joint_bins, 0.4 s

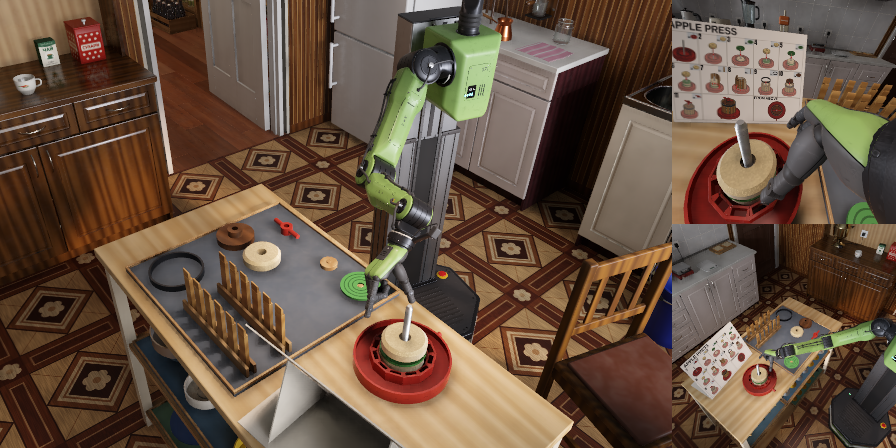R joints 29 38 77 -78 87, 599 -545 139, 45 -2 -89, 2 -100 3, 72, tips 15 -12 123, 16 106 124, 6 44 78, -10 39 70. Torso joints 730. Base. Camera 1413 -1119 1093, -71 37 -59, 44 90 3

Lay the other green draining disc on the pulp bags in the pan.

123 124 135 125 112 124 128 142 127 127 113 127 128 128 127 128 128 127 128 128 128 128
